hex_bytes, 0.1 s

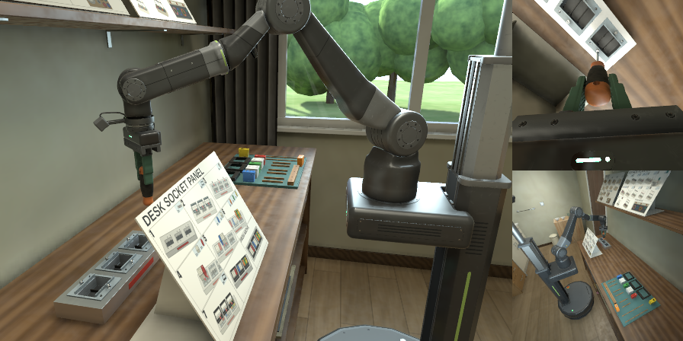R -274 315 888, 0 100 0, -62 0 78, 31. Base. Camera 541, 0 32 95, 100 0 0

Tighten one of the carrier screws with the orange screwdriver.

8028057F47E87FD547CE1800800800
